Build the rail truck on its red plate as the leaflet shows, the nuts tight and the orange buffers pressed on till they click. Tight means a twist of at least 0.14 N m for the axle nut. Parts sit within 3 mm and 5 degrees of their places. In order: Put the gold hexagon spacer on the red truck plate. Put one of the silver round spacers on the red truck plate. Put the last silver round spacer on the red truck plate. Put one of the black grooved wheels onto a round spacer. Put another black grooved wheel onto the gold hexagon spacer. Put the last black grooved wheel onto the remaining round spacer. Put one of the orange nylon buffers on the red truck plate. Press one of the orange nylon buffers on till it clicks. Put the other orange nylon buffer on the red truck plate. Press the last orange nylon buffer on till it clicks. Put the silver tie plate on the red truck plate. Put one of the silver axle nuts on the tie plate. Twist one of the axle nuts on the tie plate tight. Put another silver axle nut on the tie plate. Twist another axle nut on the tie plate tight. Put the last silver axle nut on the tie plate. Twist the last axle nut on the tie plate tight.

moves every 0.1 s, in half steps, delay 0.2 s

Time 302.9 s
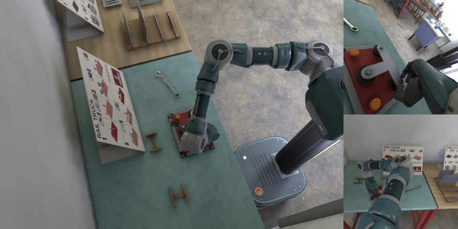C565 R537800362500600500560500580008t517531607i518564607m506544574r490540566l479539560e546722411

hold
R504500498500502502500t500503500i500497501
Rt500505500i500495501
R502498500500502500500i500495500
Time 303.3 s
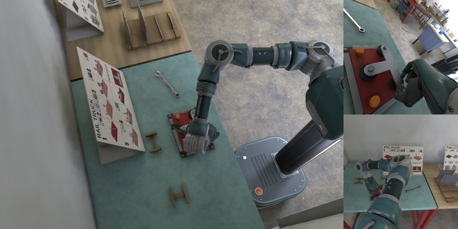C565 R536800363500600500559500581007t518531607i518563608m506544574r490540566l479539560e546722411

R502498500500502500500t500499500i501494500
R502500500500502500500t500497499i500497499
R502500500500506500500t501501498i501497498r500500499l500500499
R502500498500524500500t501506497i501495496m500500497r500500497l501500498
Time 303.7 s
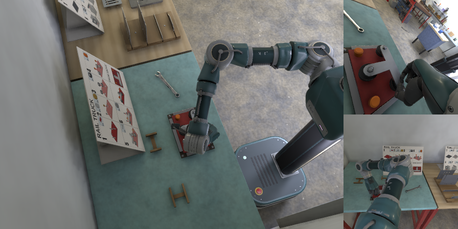C565 R536800363500600500560500580004t517532607i518558609m506544574r490540566l479539560e546722411

R502500496500546502500t501509496i502493495l501500497e501506512
R500498496498576502500m500500497r500500497
R500498498498600500500i501492496m500500497r500500497l501501497e504510548
R500498498498610500500m500500497r500500497
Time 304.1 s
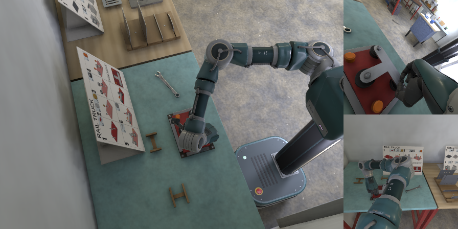C565 R536800362499600500583501556002t518534605i519557607m506544571r490540563l479539557e546724415

R500498498498612500500t501507497m500500497r500500497l500500498
R500498498498614500500m500500497r500500497l500500498e518506585
R498498498498614500500
R498498498498612500500m500500497r500501498l500501498e533494595
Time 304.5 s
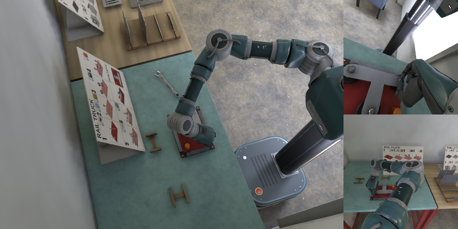C565 R536800362499600501597501477001t517535606i518557607m507544567r490540560l479539554e549726430

R498498500496612500500
R498498500496610502500e538480586
R498498500498606502500m500501498r500501498l500501499
R500498500498588502500e528460547
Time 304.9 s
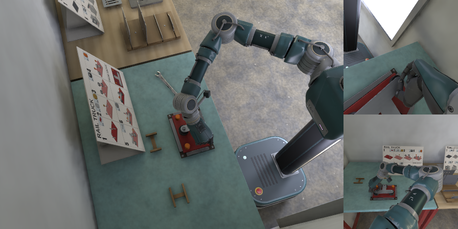C565 R535800362500600501558501418001t518535606i518557607m507544565r490541558l479540552e554725444

R500498500498566502500
R500498500498552502500r499502499l500501499e511458512
R500498500498550500500
R500498502500548500500e506468504
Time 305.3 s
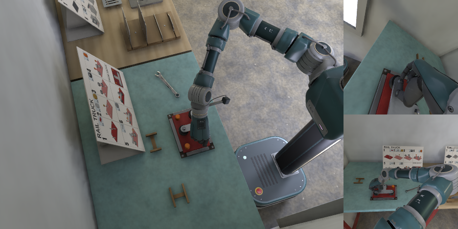C565 R535800362499600501498501400002t518535606i519557607m507545563r490542556l478541551e560715454

R502498502500546500500e509498514
R502498500500546500500e509526520
R502498500500548500500
R502498500500548500500
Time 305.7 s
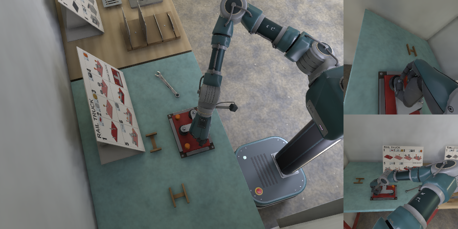C565 R535800363500600500468500405002t518534606i518557607m507545563r490543556l478542551e561711455

R502500500500558502500
R502500502500576502500
R502498502498590502500
R502498500498600500500e467526448
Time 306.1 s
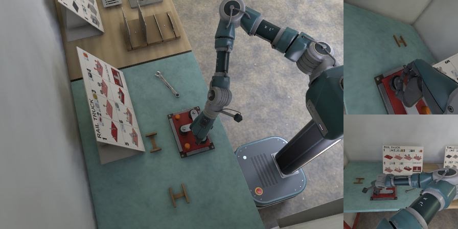C565 R535800363500600501427500431002t518534606i518557607m507545563r490543556l478542551e561722457

R502498500498608500500
R502498500500612502500
R504498500500614500500e461534404
R504498500500614500500e467526405
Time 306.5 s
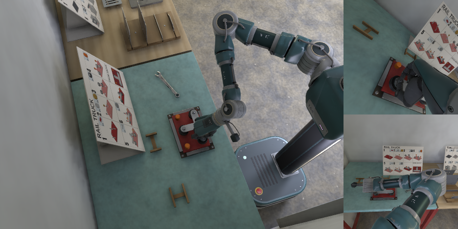C565 R536800363500600499400500501002t518534606i519557607m507545563r490543556l478542551e553729443

R504498500502612500500e473506401
R504498500502612498500e475468407
R504498498500602498500e482450419
R504496500502564500500
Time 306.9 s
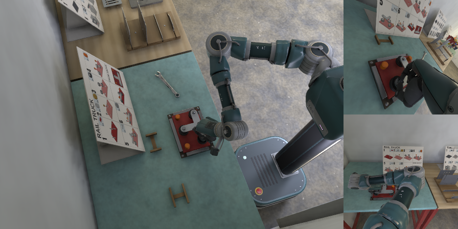C565 R536800363499600499433500574002t517534606i519557607m507545563r490543556l478542551e547730423

Re497484484
R502498500500504498500
hold
Rt501506497i501495497
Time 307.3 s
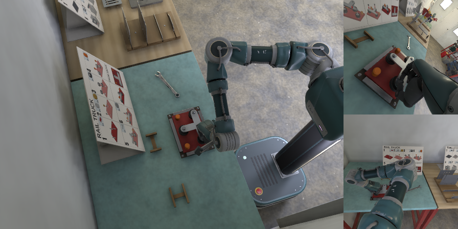C565 R536800363499600500457499590002t517534606i519557608m507545563r490543556l478542551e546725417

Rt500502499i500498499e500492496
Rt500499500i500501500
R502498500500494500500t500498500i500501500e498482498
R502498500500480500500t500498500i500502499e500472504
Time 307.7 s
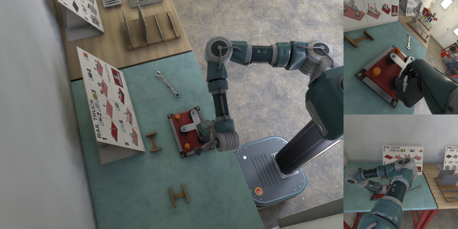C565 R536800363499600500457499590003t517533607i518558608m507545563r490543556l478542551e546724416

R502498500500442500500t500497500i500502499
R500500500502408500500t500497500i499503500
R500498502502394500500i499503500m500500501r500500501l500500501
R500498500500392500500t500501500m500499505r500498504l501498504
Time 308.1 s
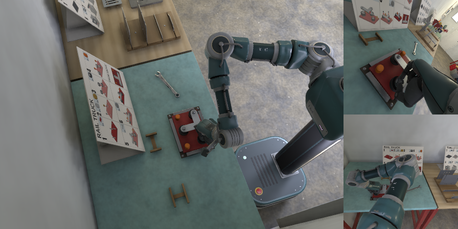C565 R536800363499600500425499567008t517530607i518560607m507545563r490543556l478542551e547719421

R500500498500390500500e526474591
R502500498502390500500i500501500m500499505r500499504l501499503
R502498496502390500500e543506608
R500498498500390500500l500500501
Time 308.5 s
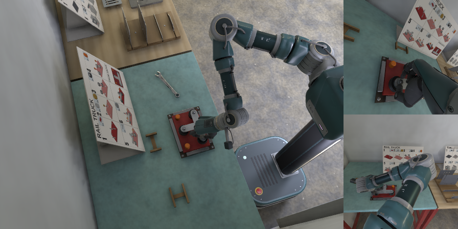C565 R535800363500600501400500492008t517531607i518563607m507544568r490541560l478540555e552713438

R500500500500392500500m500500503r500500502l500500502
R502498496498400498500l500499502e526456533
R500498494498428498500m500500503r500500502l501499503
R498496496498456500500m500500502r500500502
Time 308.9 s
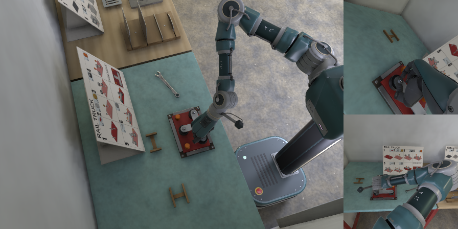C565 R536800363500600502435501424008t517531607i518563607m507543571r490541562l478540557e559710453

R502498498498468500500m500500502r500500502
R502498498498472500500r500500502l500500501
R502500498500472500500l500500501e494456466
R502500498502472500500r500499501e495472474
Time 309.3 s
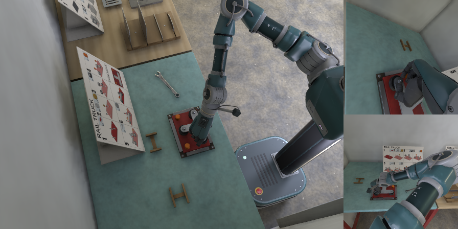C565 R535800363499600500459500409008t517531607i518563607m507543574r490541565l479539559e559702449

R500500498502474500500e498494494
R502500498500470500500
R506500496500460500500
R506500498500452500500e504596544
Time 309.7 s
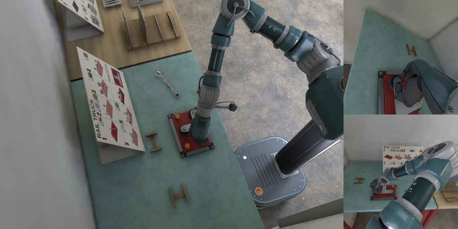C565 R534800362499600500479500402008t517531607i518563607m507543574r490540566l479539559e559701447

R504498498500448500500e504592532
R504498498500444500500e499580512
R506500498502424500500
R504500498502402500500
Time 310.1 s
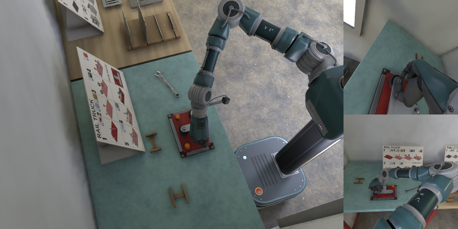C565 R535800362499600500516500401008t517531607i518563607m507543574r490540566l479539559e559718453

R504498494500392500500
R506500496500390500500
R506500498502390500500e463508406
R506500498504390500500
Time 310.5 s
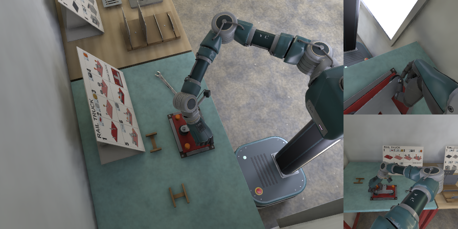C565 R535800362499600499579500439008t517531607i518563607m507543574r490540566l479539559e552727441

R504498498504390502500e475494407
R504500500502390502500e480484409
R502498502502390502500
R504498502504388504500e491478432
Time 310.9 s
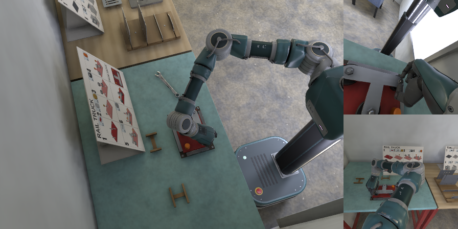C565 R536800362500600499599500515008t517531607i518563607m507543574r490540566l479539559e547726422

R502500502504388504500
R502500502504396504500e498478458
R500500502504436502500
R500498500502476502500
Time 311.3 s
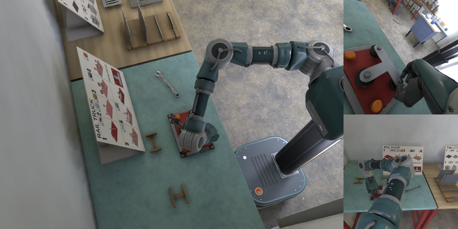C565 R537800362500600499558500581008t517531607i518563607m507543574r490540566l479539559e546722411

hold
hold
Rt500505500i500496501
R502498500500502502500
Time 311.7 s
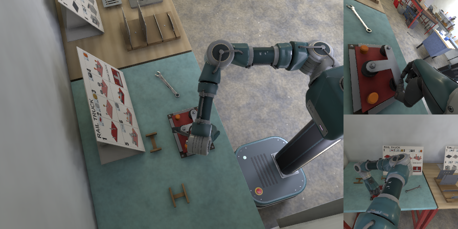C565 R536800363500600500549500587008t517531607i518563607m507543574r490540566l479539559e546721410

Ri500495500
R502500500500502500500t501498500i501494500
R502500500500502500500i501497499
R502500500500506500500t501502498i501497498
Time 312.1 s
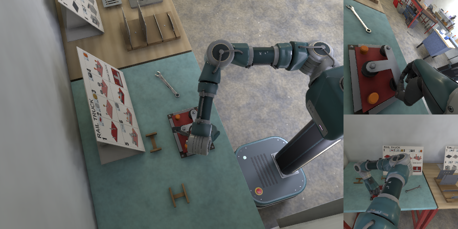C565 R536800363500600500550500586003t517533607i518559609m507543574r490540566l479539559e546721410

R502500498500524500500t501507496i501496496m500500497r500500497l501500498
R502500496500546500500t501509495i501493496
R502498496500574500500m500500497r500500497l501500497e501512522
R502498498498596502500t501508497i501492497m500500497r500500497l501500497
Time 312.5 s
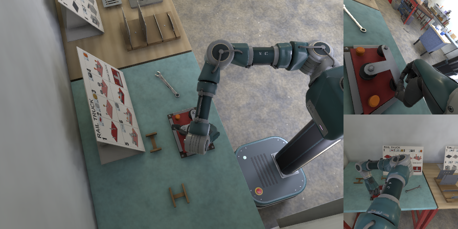C565 R536800363500600500561500579002t518534606i519557607m507543572r490540564l479539558e546722411

R500498498498604502500m500500497e505512552
R500498498498606500500m500500497r500500497l500500498
R500498496498606500500i502492496m500500497r500501497l500500498e514506573
R500498498498606500500
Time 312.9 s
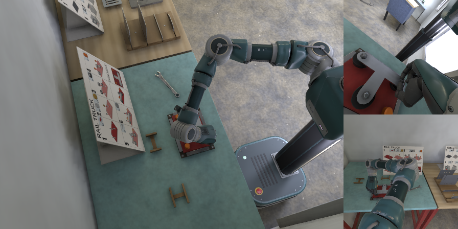C565 R536800362499600501599501512001t517534606i518557608m507543568r490540561l479539555e547725422

R498498498498606500500m500500497r500501497l500501498e524500587
R498500498496606500500
R498498500498608502500e536488590
R498498500498606502500m500501498r500501499l500501499
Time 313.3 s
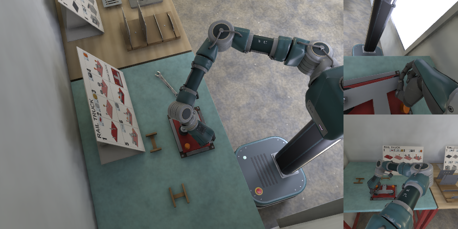C565 R536800362500600501579501439001t518535606i520557608m507543565r490541557l479540552e552725440

R498498500498596502500e535474564
R500500502498586502500
R500498502498576502500m500501500r499501499l500501499
R500498500498564502500e513454515
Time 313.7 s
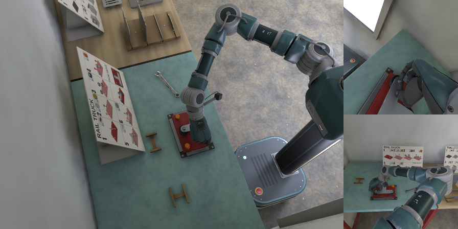C565 R535800362500600501519501402002t518535606i520557608m507544563r490542556l478541551e559720453

R500500500498552502500
R502500500500548502500e504474502
R502498500500548500500e509510516
R502500502500552500500
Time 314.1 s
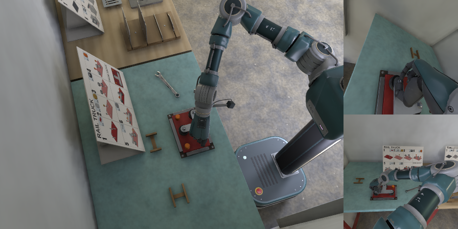C565 R535800363500600500477500403002t518534606i520557608m507545563r489542556l478542551e560712455

R502500502500556500500
R502498500500560502500
R502498500500568502500
R502498500498584500500
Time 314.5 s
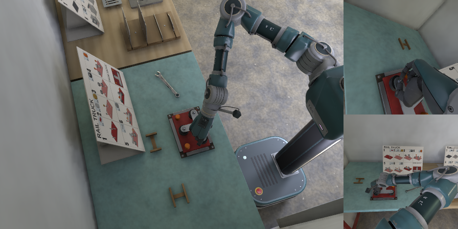C565 R535800363500600501440500420002t518534606i520557608m507545563r489542556l478542551e562719458

R502498500498598500500e472534455
R502498500500604502500
R502498500500606502500e456522416
R504498500500608500500
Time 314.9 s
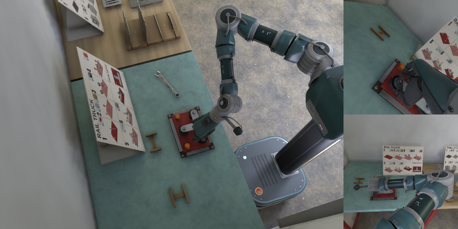C565 R535800363500600500403500475002t518534606i520557608m507545563r489542556l478542551e556727449

R504498500500608500500
R504498500500608500500e474518409
R504498500500608498500e475480407
R504498498502606498500e478448411
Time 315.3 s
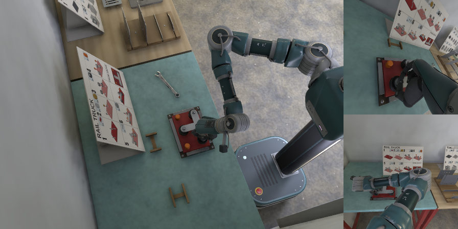C565 R536800363499600499414500551002t517534606i520556608m507545563r489542556l478542551e549733430

R504498498502590500500e486448427
R504496500502552500500
hold
R502498500500502498500
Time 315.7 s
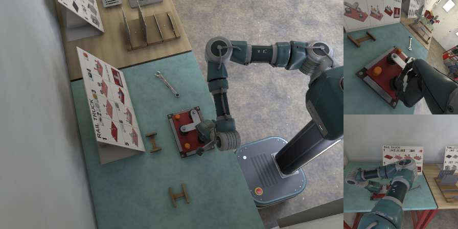C565 R536800363498600500459499591002t517534606i520557608m507545563r489542556l478542551e546725416

hold
Rt501505498i500495497
Rt500501500i500499500e500492496
Rt500499500i500501500
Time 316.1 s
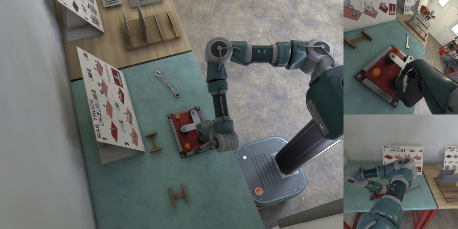C565 R536800363499600500460499592002t517534607i520557608m507545563r489542556l478542551e546725416

R502498500500494500500t500498500i500502500e498478498
R502500500500472500500t500498500i500502499e500474502
R500498500500434500500t500497500i500502499
R500498502502404500500t500496500i500503500
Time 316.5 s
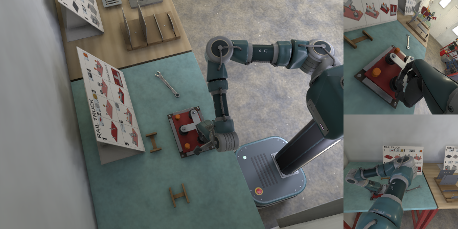C565 R536800363499600500452499588006t517532607i519559608m507545563r489542556l478542551e546721416

R502498502502392500500t500499499i499504500m500499503r500499502l501499502
R502498500502392500500m500499504r500498502l501498502
R500498498500392500500t500502500m500499505r501497503l501498503e526474585
R500500496500390500500m500500506r500499505l500499505
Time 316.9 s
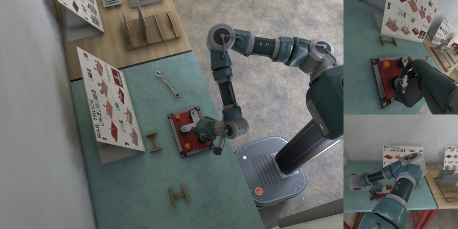C565 R536800364499600501405499532010t517529606i519563608m507544565r490541557l478541552e549715429

R502500496500390500500m500500506r500500504l500499505e543506610
R502498498500390500500t501501500r500500503
R500500498500390500500i499500500m499500503r500500502l501499502
R500498496500402500500r500500502l501500502
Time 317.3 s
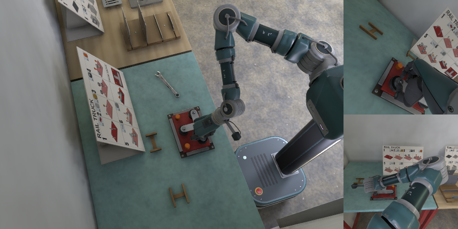C565 R535800363500600501412500453008t517530607i518563608m507544572r490540562l478539557e556713449

R500498496498434500500r500500502e510454504
R500498496498462500500r500500502
R502498498500474498500r500500502
R502498500500474498500
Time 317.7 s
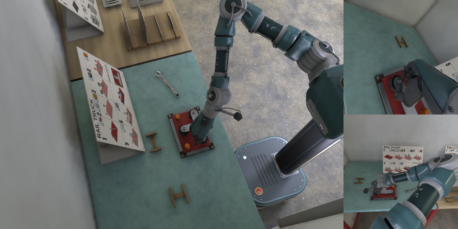C565 R535800363499600500447500415008t518531607i518563608m506544574r490540565l479539559e559705451

R502498498500474500500e495464470
R502500498500476500500e497476482
R502500500500476500500e498490490
R500500500500474500500e498502498
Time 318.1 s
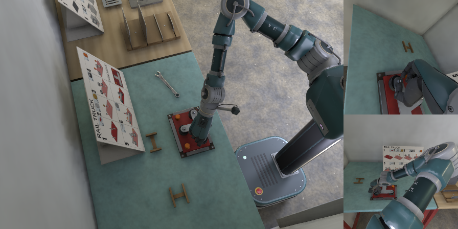C565 R535800363499600500463500407008t518531607i518563608m506544574r490540566l479539559e559699447

R502500496502470502500
R506500494502466500500
R506498496500466500500e506580544
R506498500498466500500
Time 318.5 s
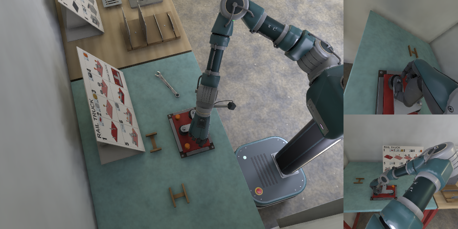C565 R535800363499600501482501402008t518531607i518563608m506544574r490540566l479539559e558699446

R504500500500464500500e503564520
R504500496500464500500e501558512
R504500496502446500500e494566498
R504500498502418500500
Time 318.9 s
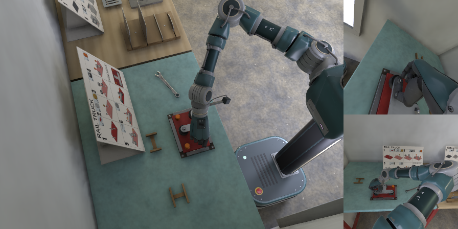C565 R535800362499600500511500401008t518531607i518563608m506544574r490540566l479539559e559716453

R504500498502398500500
R504498496500390500500e462524422
R506498496502388500500
R506498496502390500500e465504404
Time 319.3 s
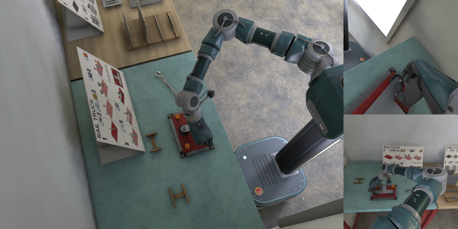C565 R535800362499600500571501430008t518531607i518563608m506544574r490540566l479539559e553726443

R506500500502390500500
R504500500504390502500e477492407
R504500502504390502500e482482411
R504498500504390502500
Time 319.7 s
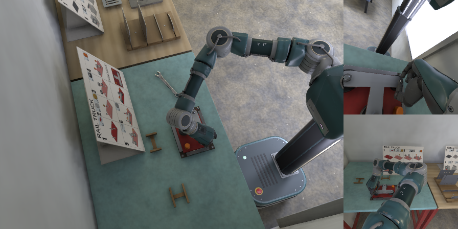C565 R536800362500600499600500504008t518531607i518563608m506544574r490540566l479539559e548726425

R502498502504390504500e493478436
R502498502504390504500
R502498502504418502500
R500498500502460502500
